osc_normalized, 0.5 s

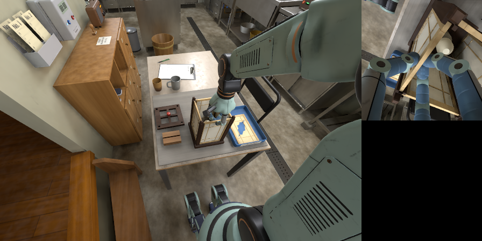R 337 -47 234, -4 0 -100, 100 -7 -4, 1, tips 0 -12 146, 6 5 145, -5 5 145. Base. Camera 50 191 707, 56 -15 -81, -26 -97 0

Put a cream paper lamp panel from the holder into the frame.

[0.000, 0.000, 0.000, 0.000, 0.000, 0.000, 0.54, 0.000, -0.193, 0.057, 0.204, 0.117, 0.097, -0.213, 0.117, 0.091, 0.000, 0.000, 0.000]
